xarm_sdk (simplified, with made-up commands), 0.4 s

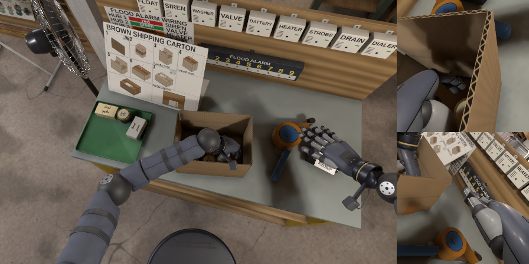R 473 -389 231, 18 13 -97, 80 56 23, 27, tips 55 104 74, 26 141 100, 4 151 106, -17 144 98, -40 123 85. L 502 -123 65, -28 8 -96, -60 76 24, 84, tips 15 3 124, 24 -96 126, 7 -97 125, -10 -40 65, -22 -39 59. Base. Camera 242 -37 992, 37 3 -93, 5 -100 -1
right.set_servo_cartesian([473.3, -388.6, 230.7, 167.0, 0.0, 124.9])
right.set_gripper_position(237)
right.move_thumb(55.5, 104.1, 74.3)
right.move_index(26.4, 141.2, 100.0)
right.move_middle(3.9, 150.6, 105.7)
right.move_ring(-17.2, 144.5, 98.0)
right.move_little(-40.1, 123.1, 85.1)
left.set_servo_cartesian([501.8, -122.7, 64.8, 165.8, -9.7, -139.3])
left.set_gripper_position(745)
left.move_thumb(15.0, 2.8, 124.3)
left.move_index(24.2, -96.2, 125.6)
left.move_middle(6.5, -96.5, 125.3)
left.move_ring(-9.8, -40.1, 64.6)
left.move_little(-21.7, -39.3, 59.1)
base.move(0.0, 0.0, 0.0)

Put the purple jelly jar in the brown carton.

right.set_servo_cartesian([473.1, -388.3, 230.9, 167.0, 0.0, 124.9])
right.set_gripper_position(240)
right.move_thumb(55.3, 103.4, 74.5)
right.move_index(26.8, 144.4, 95.6)
right.move_middle(3.9, 153.5, 101.5)
right.move_ring(-17.2, 144.3, 98.1)
right.move_little(-39.7, 122.6, 85.1)
left.set_servo_cartesian([502.3, -122.9, 156.6, 165.7, -9.7, -139.3])
left.set_gripper_position(750)
left.move_thumb(15.1, 2.7, 124.3)
left.move_index(24.1, -95.6, 125.5)
left.move_middle(6.5, -96.7, 125.3)
left.move_ring(-9.8, -40.2, 65.9)
left.move_little(-21.5, -39.3, 59.3)
